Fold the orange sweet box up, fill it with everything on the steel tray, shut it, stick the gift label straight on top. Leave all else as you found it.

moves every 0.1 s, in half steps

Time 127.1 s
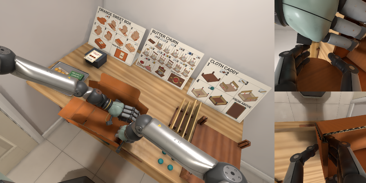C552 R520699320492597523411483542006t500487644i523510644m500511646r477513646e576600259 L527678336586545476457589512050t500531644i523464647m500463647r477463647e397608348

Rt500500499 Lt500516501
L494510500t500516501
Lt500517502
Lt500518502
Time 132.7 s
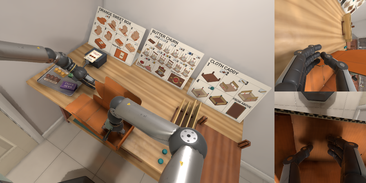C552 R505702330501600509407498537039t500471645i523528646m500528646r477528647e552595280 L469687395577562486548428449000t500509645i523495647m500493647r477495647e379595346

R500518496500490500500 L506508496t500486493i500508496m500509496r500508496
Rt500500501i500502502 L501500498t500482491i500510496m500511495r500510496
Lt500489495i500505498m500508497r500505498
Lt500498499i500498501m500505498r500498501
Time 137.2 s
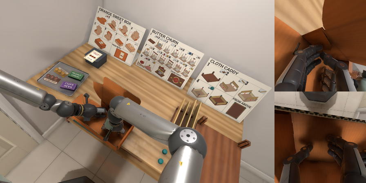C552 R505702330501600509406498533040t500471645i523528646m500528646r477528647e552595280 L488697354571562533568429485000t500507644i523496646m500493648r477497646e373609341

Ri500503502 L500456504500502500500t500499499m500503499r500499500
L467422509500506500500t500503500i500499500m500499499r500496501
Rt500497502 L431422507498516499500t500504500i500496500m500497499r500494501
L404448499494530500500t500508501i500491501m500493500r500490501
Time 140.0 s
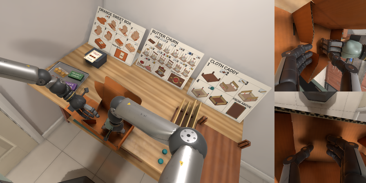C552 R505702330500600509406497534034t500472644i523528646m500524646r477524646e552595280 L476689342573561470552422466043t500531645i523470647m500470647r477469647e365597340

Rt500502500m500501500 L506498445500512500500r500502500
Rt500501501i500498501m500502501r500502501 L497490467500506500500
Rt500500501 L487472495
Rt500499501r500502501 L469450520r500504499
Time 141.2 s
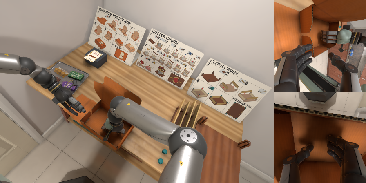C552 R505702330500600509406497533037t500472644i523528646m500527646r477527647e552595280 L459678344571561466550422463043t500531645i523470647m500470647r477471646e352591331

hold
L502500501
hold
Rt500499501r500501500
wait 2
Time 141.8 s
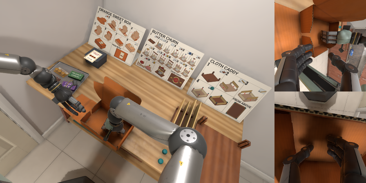C552 R505702330501600509406497533037t500472644i523528646m500527646r477527646e552595280 L459678344571561466550422463043t500531645i523470647m500470647r477471646e352591331

Rt500498501i500500501 L479514505497462509500t500501500r500499500
L455528511491426518500i500499500m500499499
Ri500499501 L445532511489412519500
Rt500499501 L448532513489410519500t500501500r500499500
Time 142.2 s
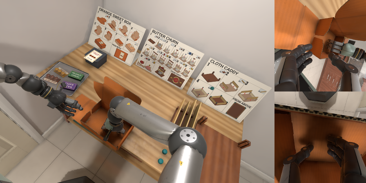C552 R505702330501600509406498533037t500472644i523527646m500527646r477527647e552595280 L451683347573568494568427493044t500532645i523469647m500470646r477470646e341592321

L452532514489410519500m500499500
L454534515488412521500t500501500i500499500m500499500r500498500
L454534515488410521500t500501500
L457534514490414520500
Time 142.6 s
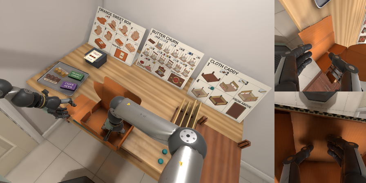C552 R505702330500600509406497533037t500472644i523528646m500527646r477527647e552595280 L440691351552579532564439546046t500533645i523469647m500469646r477469646e338592316

L464544512492430516500e540510547
L476552512495450513500e548514554
Rt500498501 L494552517497472507500e546524543
L506552517e539528532
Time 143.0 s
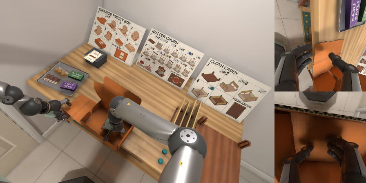C552 R505702330500600509406497533037t500472644i523528646m500527646r477527647e552595280 L433702355530585544546447571046t500533645i523468647m500469646r477468646e346596325

L514526526499498502500
Ri500500501 L515498533
L507468533500502500500
L498446527500502496500
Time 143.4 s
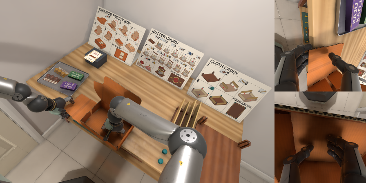C552 R505702330500600509406497533037t500472644i523528646m500527646r477527647e552595280 L435702362529585544546447572047t500533645i523468647m500469646r477468646e349597328

L499432519496504488500
L508426512494506483500r500501500
L522428498489506479500r500502500
L532434488481506476500r500503500
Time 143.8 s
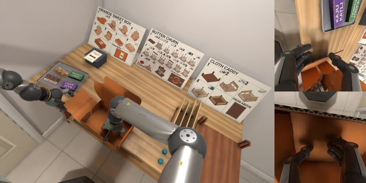C552 R505702330501600509406497533037t500472644i523528646m500527646r477527647e552595280 L437688364540583539541446573047t500533645i523468647m500468646r477466646e342592321

L541444481470500472500r500504500
L547456477459492472500
L547472477451484477500r500504500
L550484476447478482500
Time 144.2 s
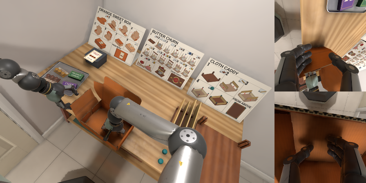C552 R505702330501600509406497533037t500472644i523528646m500527646r477527647e552595280 L447679359555582518527462588047t500533645i523468647m500468646r477468647e342590321

L548492475447474489500
L543498476445470494500
L539502480445466503500e544498542
L537504486449464511500e555494548
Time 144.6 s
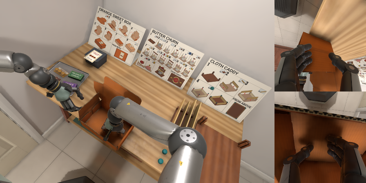C552 R505702330501600509406498533037t500472644i523527646m500527646r477527647e552595280 L456678354557582498504500600047t500533645i523468647m500468646r477470647e350591329

L536504490452462514500r500499500
L533506491453460517500
L529508490454458519500r500498500
L528508489458456521500
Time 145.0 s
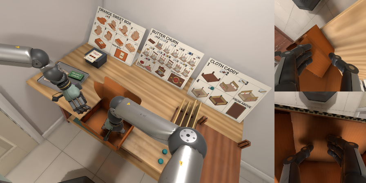C552 R505702330501600509406498533037t500472644i523527646m500527646r477527647e552595280 L462679352549585484473533590047t500533645i523468647m500468646r477471646e361590338

L528508489464454523500r500496501
L526510486465454525500
L523514485471458526500r500495501e550504525
L522518487479462522500e545500521
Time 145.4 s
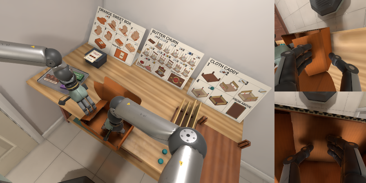C552 R505702330501600509406497533037t500472644i523528646m500527646r477527647e552595280 L467682349541588476439546565047t500533645i523468646m500468646r477469646e371591343

L518520485487468519500r500496501e537504516
L514522486494476515500
L511522487500488511500r500499500
L510518491504496508500i500498501r500501500
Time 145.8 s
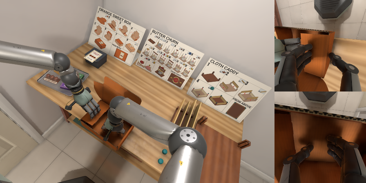C552 R505702330501600509406498533037t500472644i523528646m500527646r477527647e552595280 L470686347535591478424542550047t500533645i523470646m500468646r477466647e378593346

L506510496502498505500r500502499
Li500498501
hold
Li500498500
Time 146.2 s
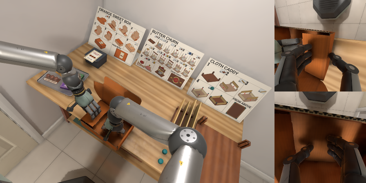C552 R505702330501600509406498533037t500472644i523528646m500527646r477527647e552595280 L471687346533592479423540549047t500533645i523468647m500468646r477468646e379593346

L503504497503500503500t500501500
L506520496510500514500
L511536493517502528500i500501500m500501500r500501500
L511538493520502531500t500496500i500502500
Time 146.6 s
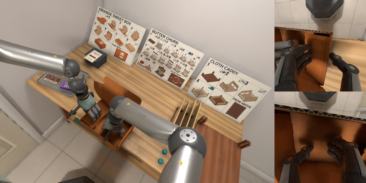C552 R505702330501600509406497533037t500472644i523528646m500527646r477527647e552595280 L472692346520597486419525553048t500534645i523467647m500468646r477468646e387593349

L508532495519500528500t500494499i500503500m500502500r500503500
L503526497516500525500t500493499r500502500
L501522498514500520500m500502500r500502500
L500520500511500517500t500494499i500502500m500503500r500502500
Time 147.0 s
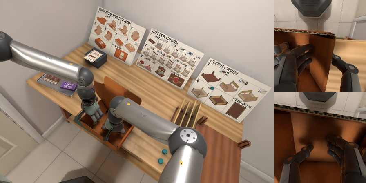C552 R505702330501600509406497533037t500472644i523528646m500527646r477527647e552595281 L471698346504600497416505555043t500531644i523469647m500470646r477470646e401594351

R502514494 L497520501510500514500t500493499i500503499m500504500r500503500
R503500493 L497516501507500511500t500493499i500504499m500504500r500504500
R502482490 L495512502505500508500t500493499i500505499m500504499r500505499
R503452493 L493506502t500492499i500505500m500505500r500505500
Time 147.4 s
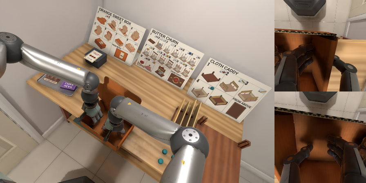C552 R505700329501600509406498533038t500471645i523528647m500527646r477527647e553594280 L470701347496600502416496555034t500526644i523473646m500474646r477474646e408595351

R508422496502500501500t500499500i500501500m500502500r500501500 L494500500t500492499i500505500m500505499r500505499
R509410503505502508500e533448480 L494498500t500492498i500505499m500506499r500506499e500502500
R505416515510506519500t500498500m500502500r500502500e548460469 L496498500t500492498i500507499m500507499r500507499e502496501
R491434531520514539500t500497500i500502500m500503500r500503500e573498446 Lt500492498i500507499m500508499r500507499
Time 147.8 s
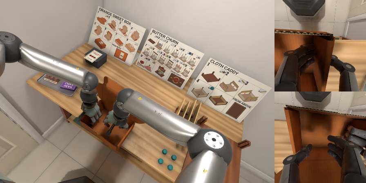C552 R505682332490598516408485536041t500470645i523529647m500529646r477529647e560584276 L469701348496600502416496555026t500521643i523477646m500478646r477478646e407595351

R474450546531520561500t500498500m500502500r500502500e588540424 L501496498499500497500t500492498i500507499m500507499r500507499e500500500
R467464554536522571500t500496500i500504500m500504500r500504500e583576414 L501496498498500495500t500490498m500507499
R463466559538522576500t500498500i500502500m500501500r500502500e567598412 L498496499499500491500t500488497i500507499m500507498r500507498
R462470556539522574500t500495500i500505500m500504500r500505500e543610420 L494498500501500485500t500488496i500507498m500508498r500507498
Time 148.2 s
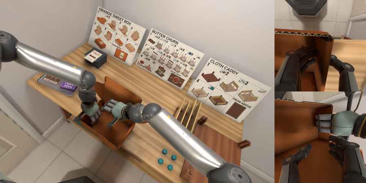C552 R497673345449574543436433539047t500467645i523532647m500532646r477532647e577597259 L469700348501600501416500555023t500520643i523479646m500479646r477480646e404594351

R463474553536522569500t500498500i500501500m500501500r500501500e521608433 L494496500503500482500t500487496i500509498m500510497r500508498
R465484542528518551500t500496500i500504500m500504500r500504500 L493496502503500480500t500487495i500510497r500509497
R465494536518512532500 L493496502504502478500t500486495m500510497r500509497
R453502536 L493498502504502478500t500485495i500510497m500511497r500509497
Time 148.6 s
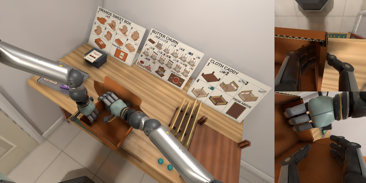C552 R489670355435546560466411531054t500464645i523535647m500535646r477535647e578615250 L468700348516599504418512556020t500519643i523480646m500480646r477481646e391595350

R446510537 L494498500503502482500
R444512537502500501500 L496498500502500488500t500484494i500512496m500512496r500510497
R452510531e459512542 L498498499502500494500
R472504517e475502527 Lt500484493i500512496m500513495r500511496
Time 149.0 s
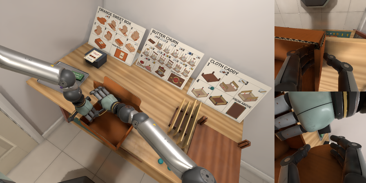C552 R477672363434545560466411530055t500463645i523536647m500535646r477536646e569619259 L468700349523597505419517556014t500515643i523483645m500483646r477484645e384596348

R492500504
Lt500483493i500511497m500512496r500511497
hold
Lt500483493i500510497m500512496r500510497
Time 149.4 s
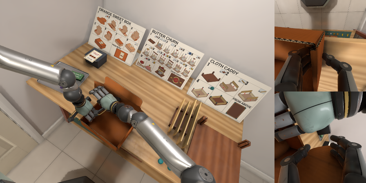C552 R477672363434545560466411530055t500463645i523536647m500535646r477536646e568619260 L468700348523597505419517556007t500512642i523487644m500487645r477487645e384596348

Lt500483492i500510497m500512496r500511496
Lt500482492i500510497m500512496r500511496
L500496496t500483492i500510497m500512496r500511496
Lt500482491i500511496m500513494r500512495
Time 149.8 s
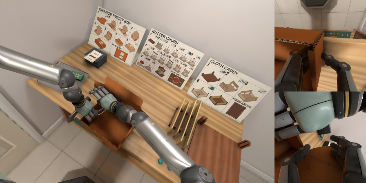C552 R477672363434545560466411530055t500463645i523536647m500535646r477536646e568619260 L468699348523597505419517556004t500510642i523488645m500489645r477489645e384596348

Lt500481490i500512495m500514494r500513495
Lt500480489i500513495m500515493r500514494
hold
R501506496
R500522496 L501498498
R498530495499502502500
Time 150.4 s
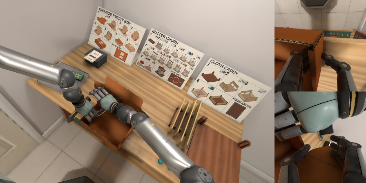C552 R477674363434545560466411530055t500463645i523536647m500535646r477536646e568620260 L468699348523597505419517556003t500510642i523489645m500489645r477489645e384596348

R497526497
R500520496 Lt500482491i500511496m500513494r500512495
R500520494t500497501 L503496499501500498500t500484492i500510496r500511495
R500518494t500494501 Lt500485494i500509497m500511496r500510496
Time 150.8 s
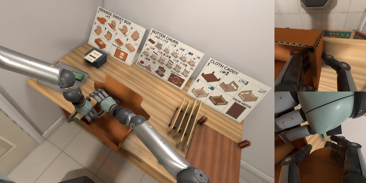C552 R477678363435545561467411531049t500469644i523536647m500535646r477536647e567623260 L467700348523597504419517556004t500511642i523489645m500489645r477490645e384596348

R500514494t500491502 Lt500486494i500508497r500509496
R502512494t500488502 Lt500493497i500504499m500505498r500504498
R502512494t500486502 Lt500500499i500501500m500500499r500500499
R502512494t500484502 Li500501500r500500499
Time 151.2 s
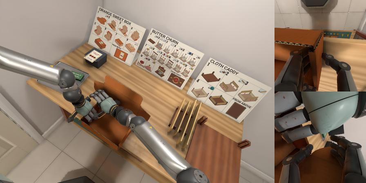C552 R477679362435545561467411531047t500471644i523536647m500535646r477536647e567623259 L468700348524597505419517556005t500512643i523488646m500489645r477489645e384596348

R504512495t500482502 Li500500499m500500499r500500499
Rt500480502 Lt500498499r500501500
R506510496t500479502
Rt500477501 Lt500497499i500501500m500501500
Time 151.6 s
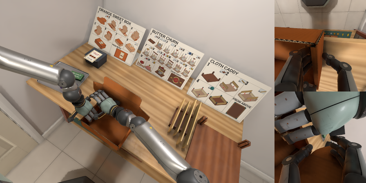C552 R477679362434545561468410531048t500469644i523536647m500535646r477536647e567624259 L468700348524597505419517556008t500513643i523487645m500488645r477489645e384596348

Rt500477501
Rt500476501 Lt500496499i500502500
Rt500476501 Lm500502500
Rt500475500 Li500502499
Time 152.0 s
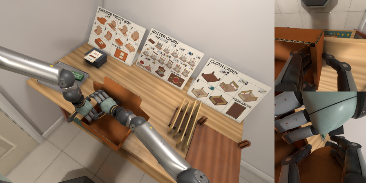C552 R477678362434544561468410530051t500467644i523536647m500535646r477536646e567623259 L468700348524597505419517556007t500513643i523488646m500488645r477488645e384596348

Rt500475500 Lt500496498m500502499
Rt500474500
Lt500495498i500503499m500503499r500502499
Rt500474499 Lm500503499
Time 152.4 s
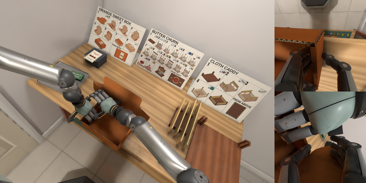C552 R477678362434544561468410530053t500465644i523536647m500535646r477536646e567623259 L468700348524597505419517556006t500512643i523487646m500488645r477488646e384596348

R506518496t500474499 Lr500503499
Rt500474499 Lt500495498
Li500503498
Lm500503498
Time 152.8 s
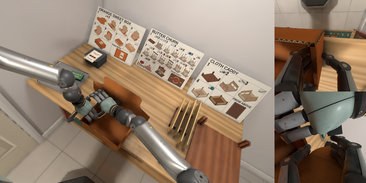C552 R477678362434544561468410530054t500464644i523536647m500535646r477536646e567623259 L468700348524597505419517556006t500512643i523488646m500488645r477489645e384596348

R507512494 Lt500500501i500501500m500500501r500500501
R509492488 Lt500496499i500502500m500501500r500502500
R517474478r500501500 Lt500490496i500505499m500505499r500505498
R534462461t500487500e541472470 Lt500482491i500510496m500510496r500510496
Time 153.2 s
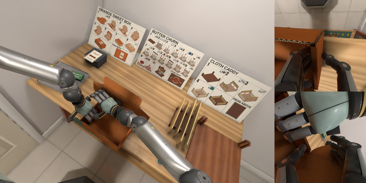C552 R479676360435545561467411532072t500446645i523536647m500535646r477536646e569622257 L468700349524597505419517556006t500512643i523488646m500488646r477489646e384596348

R551452444t500511501e554466452 Lt500477487i500513494m500513494r500513494
R571456424t500518501e566466426 Li500513494m500513494r500513494
R585462414501496496500t500507500i500499500r500499500e566462414 L499498497t500476486i500515494m500514494r500515494
R592470413502488488500t500504500e562448414 L499498502
